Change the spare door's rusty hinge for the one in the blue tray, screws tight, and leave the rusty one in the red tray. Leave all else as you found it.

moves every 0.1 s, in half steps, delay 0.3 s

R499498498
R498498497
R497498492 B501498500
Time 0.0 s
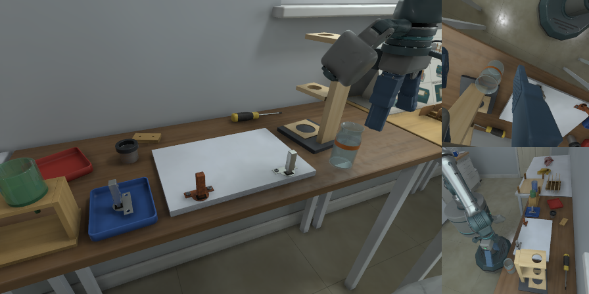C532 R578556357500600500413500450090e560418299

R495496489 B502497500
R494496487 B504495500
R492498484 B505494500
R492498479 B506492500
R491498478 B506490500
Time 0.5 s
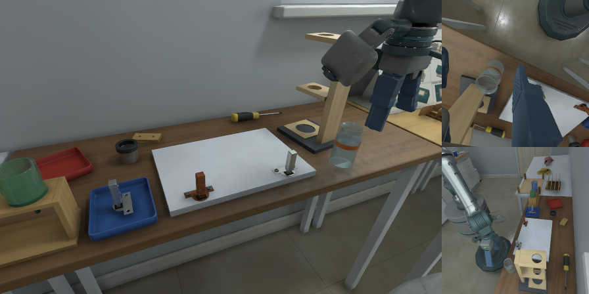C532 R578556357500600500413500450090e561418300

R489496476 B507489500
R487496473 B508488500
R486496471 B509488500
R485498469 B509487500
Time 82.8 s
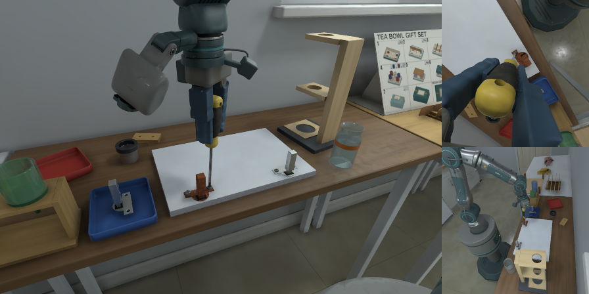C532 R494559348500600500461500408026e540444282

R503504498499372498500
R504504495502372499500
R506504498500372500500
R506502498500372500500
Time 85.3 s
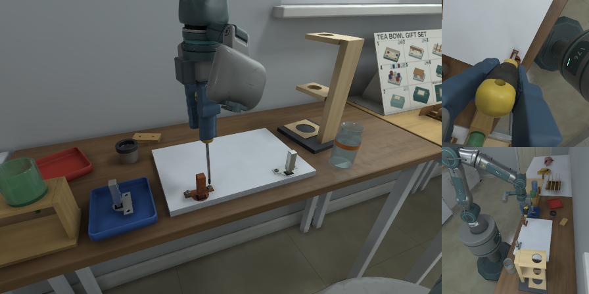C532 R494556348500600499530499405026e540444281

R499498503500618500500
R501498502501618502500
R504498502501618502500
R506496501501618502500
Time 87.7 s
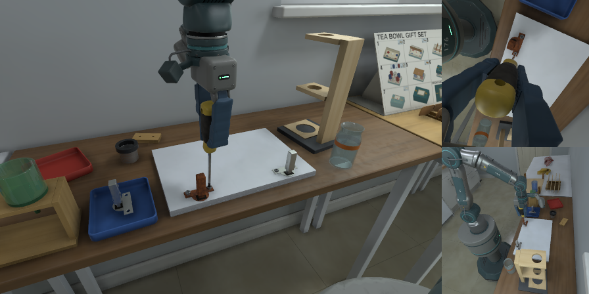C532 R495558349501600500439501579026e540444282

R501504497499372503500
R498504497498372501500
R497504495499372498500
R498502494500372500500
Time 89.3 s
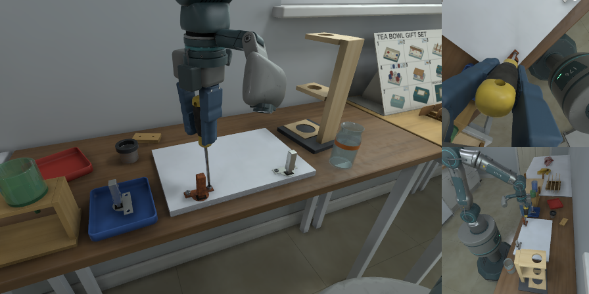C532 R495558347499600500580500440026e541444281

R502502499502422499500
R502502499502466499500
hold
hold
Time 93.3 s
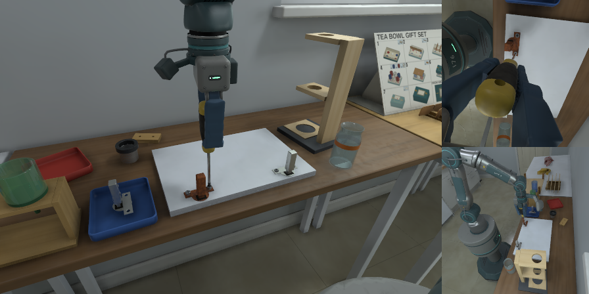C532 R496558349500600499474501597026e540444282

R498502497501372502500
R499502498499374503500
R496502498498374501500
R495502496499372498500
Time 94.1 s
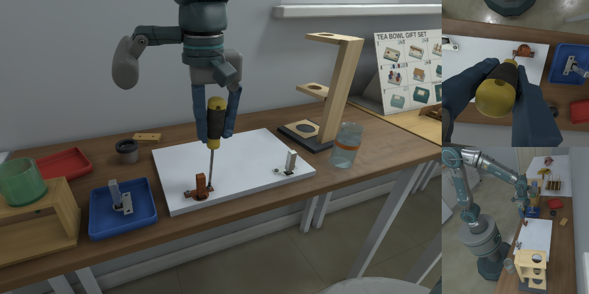C532 R494558349501600500408501460026e540444282

R501502494499372498500
R501502494499372498500
R502502496499372498500
R504502495500372500500
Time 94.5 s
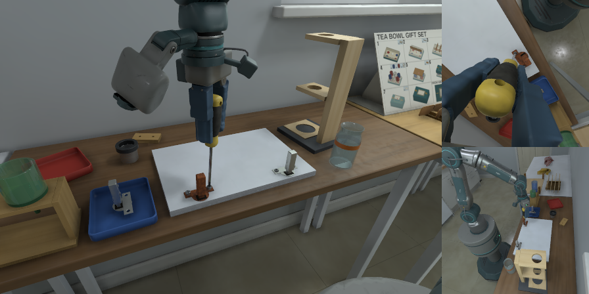C532 R494558348500600500472500404026e540444281

R504502495500374500500
R505502497500374500500
R506502498500372500500
R506502498500372500500
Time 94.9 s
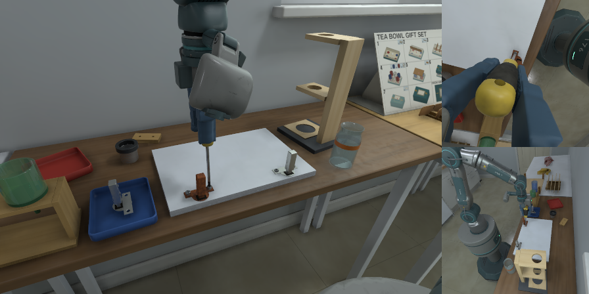C532 R494558347500600500556500417026e540444281

R507502500500372500500
R506502501500380500500
R504502500500422500500
R501502497502468499500
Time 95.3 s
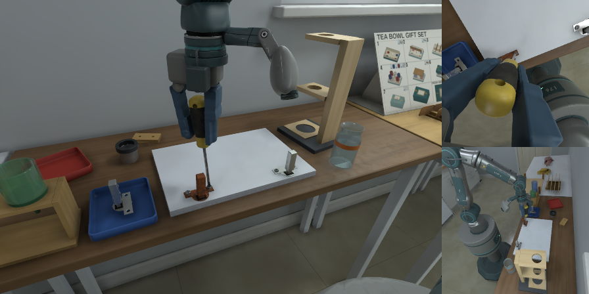C532 R495558347500600499600500490026e541444281

hold
R502502499500498500500
hold
hold
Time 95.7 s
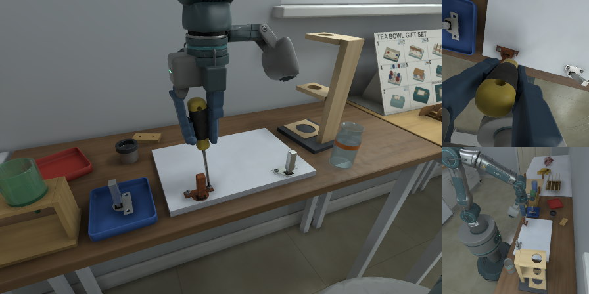C532 R495558347501600500594499535026e540444281

hold
R502496499
R502492499
R502480499
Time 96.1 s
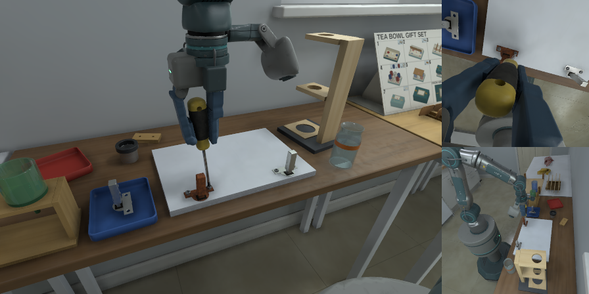C532 R495558348500600499593500536026e541444281

R501472497
R501478497
hold
hold
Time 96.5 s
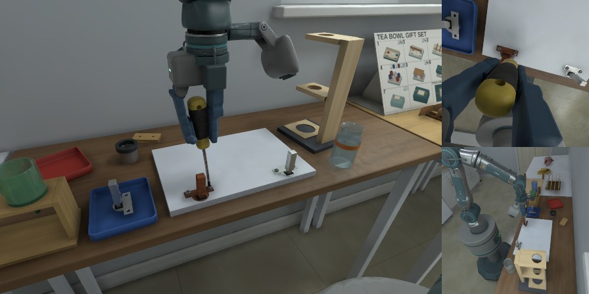C532 R495556348500600500593500536026e542444280

hold
R503496498501502502500
R500490504
R496478517
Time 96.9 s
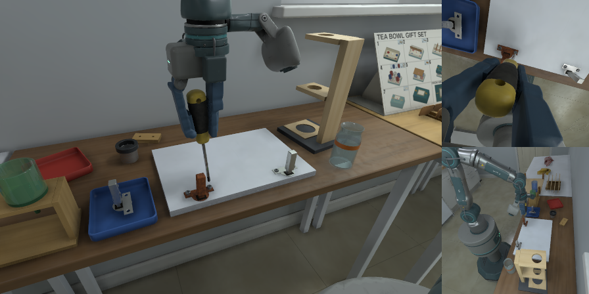C532 R495555348500600499593500536026e542444280

R493472533501508497500
R496474545502524492500
R502484560506548484500
R514494574513572480500
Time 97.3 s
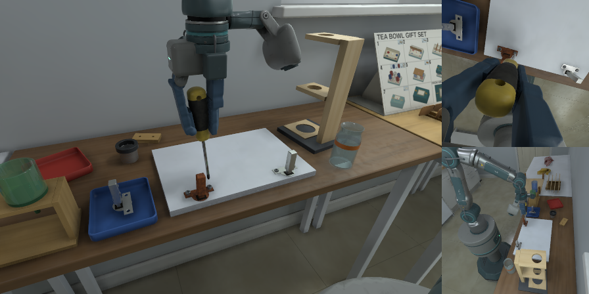C532 R495552350500600500594500535026e541444281

R517504584520586476500
R521512586527592476500
R521514589533592477500
R521516589539592480500
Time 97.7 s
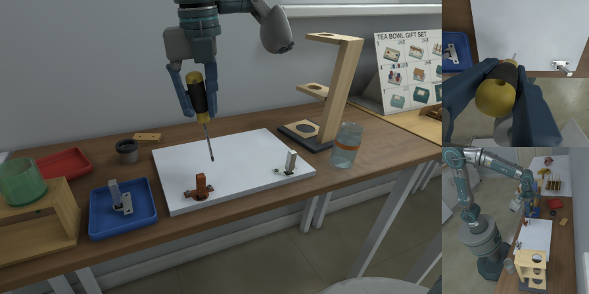C532 R496550363512599503599488497026e535447290

R520518587543588482500
R516522582546580483500
R515524564542564488500
R511528547532546491500
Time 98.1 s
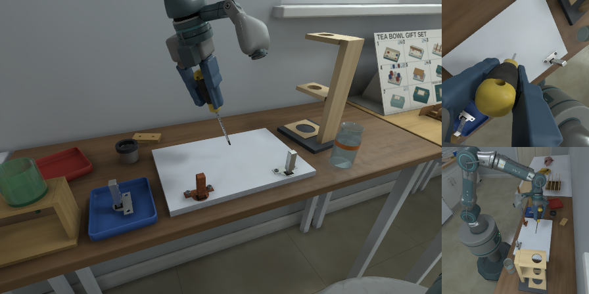C532 R500553381532594511574482435026e526454303

R509530525521526496500
R505532511
R501526502503502501500
R501520497
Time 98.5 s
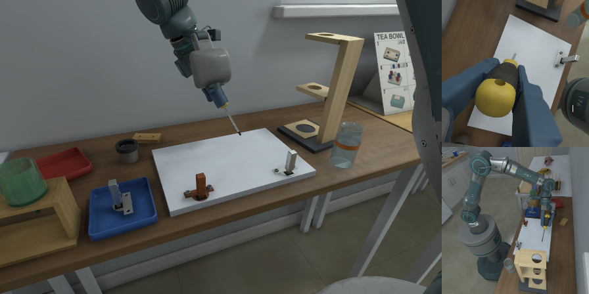C532 R502559393545587518540498408026e520460312

R501514497
hold
hold
hold
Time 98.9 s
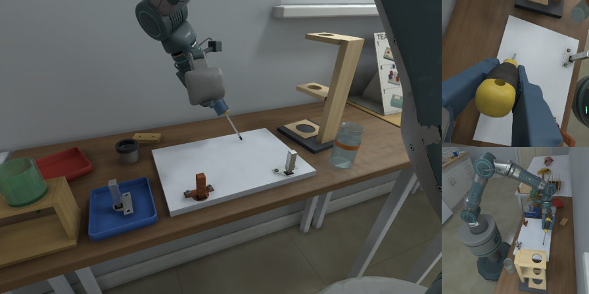C532 R502564394546587518538500407026e519462313

R502502499499500503504
hold
R499504498
R490508492496500509500
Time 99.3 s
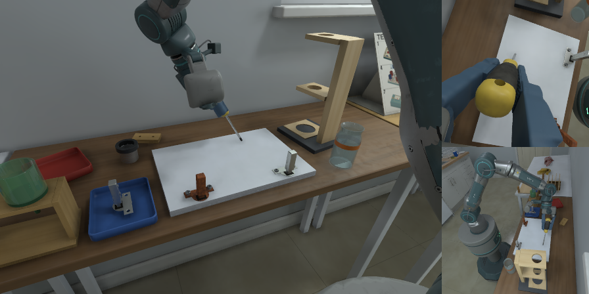C532 R502564394547586519538500407026e519462313

R479516485494498516500
R474522481492498521500
R474524481491500520500
R474526481491502520500
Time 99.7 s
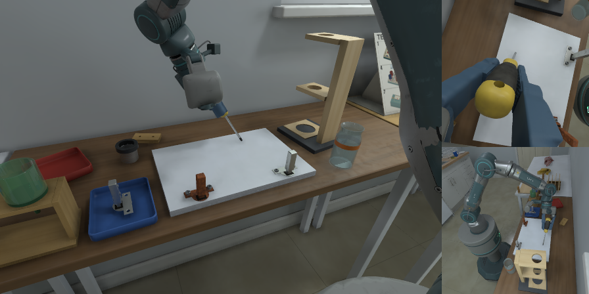C532 R500566393543588518538500407027e519462313

R473528484490500521500
R478530483491500523504
R480530487491500523500
R480532484492500521500
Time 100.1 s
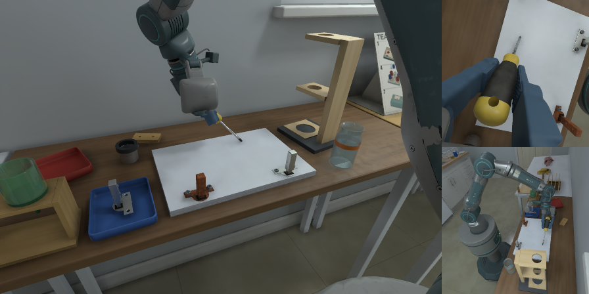C532 R495571390533593514538500407027e519462313

R483534487491500523500
R485532488491500520500
R488534489491500520500
R488534489493500519500
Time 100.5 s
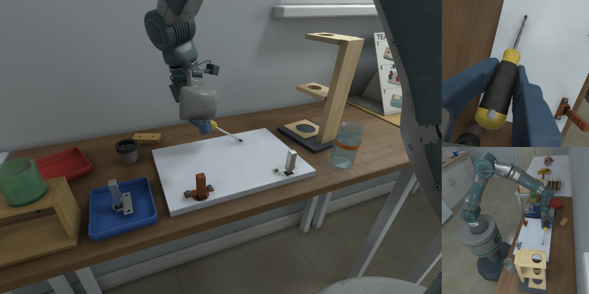C532 R490577387521597509538500407027e520462314

R491532489493500519500
R494532490493500519500
R497532492493500519500
R497520495
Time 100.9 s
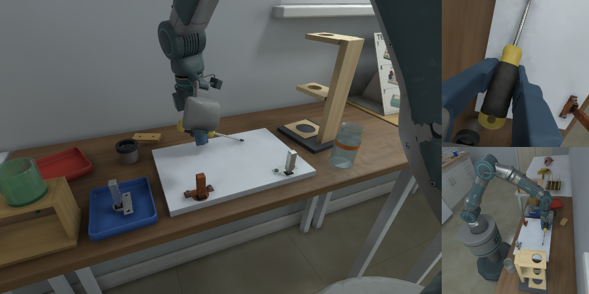C532 R488584385509600503538500407027e521463317

R501508497497500507500
hold
R502498499498500501504
R499498498500500500500
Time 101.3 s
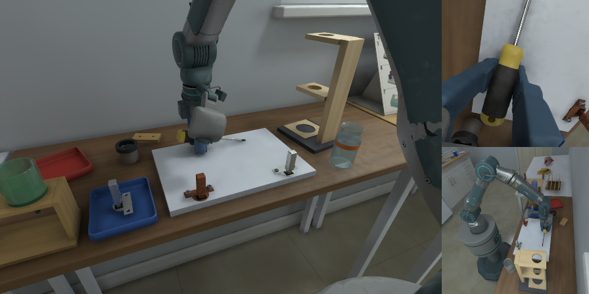C532 R487589384500600500538500407026e522464319

hold
hold
hold
R502498499500500500510
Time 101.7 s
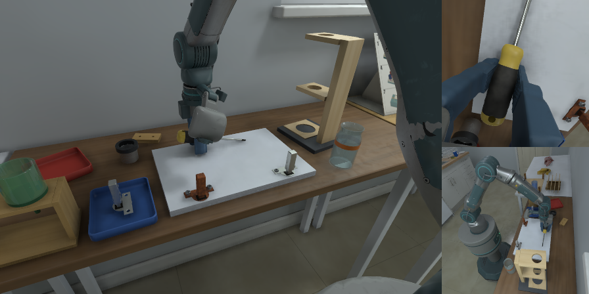C532 R487589384501600500538500407026e522465320

hold
R501496497500500500504
R501496497
R501496497501500502516
R502498499
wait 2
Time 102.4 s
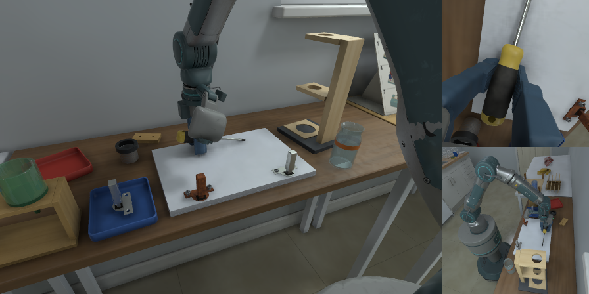C532 R487589384500600500538500407030e523464319

hold
hold
R503486493
R502474489
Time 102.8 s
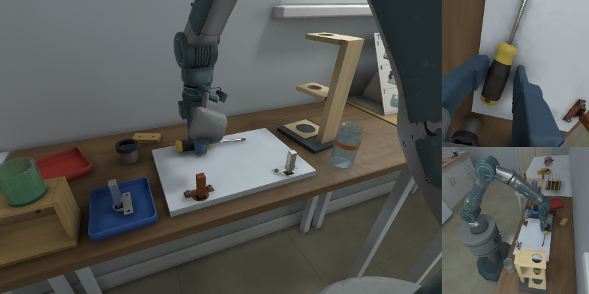C532 R487589384500600500538500407042e523464319

R502452489
R498440489498500501500
R486436478498500504500
R471442457498500508500
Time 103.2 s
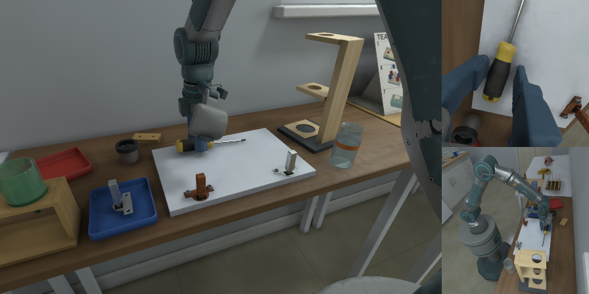C532 R488585383500600500538500407042e524462316

R451450427497498514500
R436454406493498519500
R425462393491498520500
R423468390490498521500
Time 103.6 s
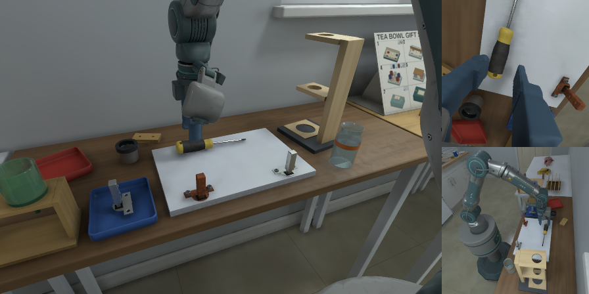C532 R482573375495600499538501408042e526456308

R425476389490498521500
R428480394490500521500
R437486407490500518500
R448492422491500515500
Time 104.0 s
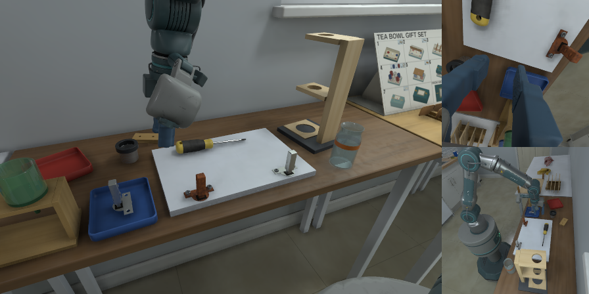C532 R467567354482598493539501408042e528450296

R462496444493500511500
R474496462495500508500
R487498480
hold
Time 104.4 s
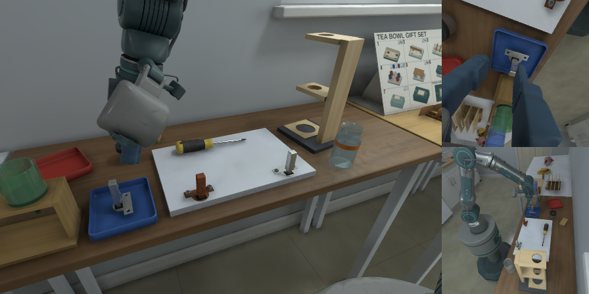C532 R456565338472595489539500408042e528448289

hold
hold
R497514495499500503495
R492534491499500503492
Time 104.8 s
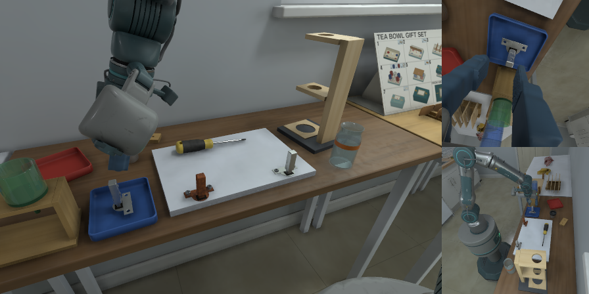C532 R455565336471595487539500408042e528448289

R488550489
R484554489500500500497
R485554491
R484550494500500500490
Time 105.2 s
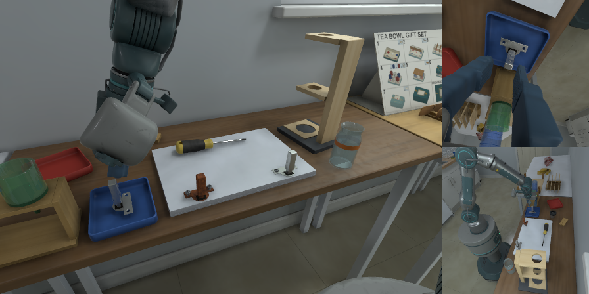C532 R453571334470594487539500408034e525450291

R487538499
R489524502
R497510502
hold
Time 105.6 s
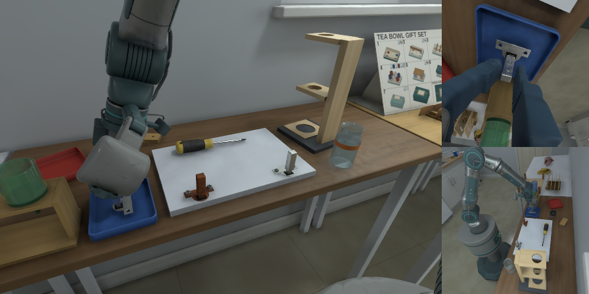C532 R449582333470595487539499408023e518454296

hold
R503496501501500502486
hold
R502498499500500500500
